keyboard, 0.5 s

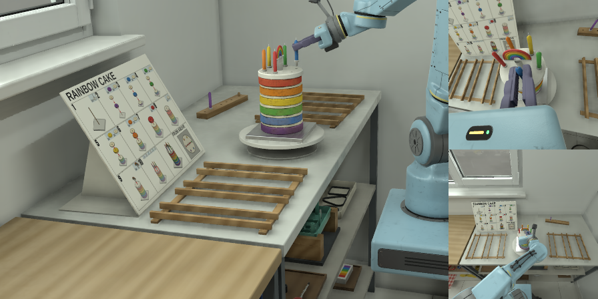R 171 299 1708, -92 38 13, 14 0 99, 8. Base. Camera 570, -2 31 95, 100 5 0

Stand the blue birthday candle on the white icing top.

> a1 f10 w3 x2
